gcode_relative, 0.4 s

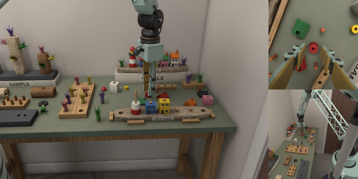R 830 13 45, 0 0 -100, 46 89 0, 46. Base. Camera 55 -567 544, 67 58 -46, 66 -76 -1

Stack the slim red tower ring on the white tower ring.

G91 G1 X0.5 Y0.1 Z-13.4
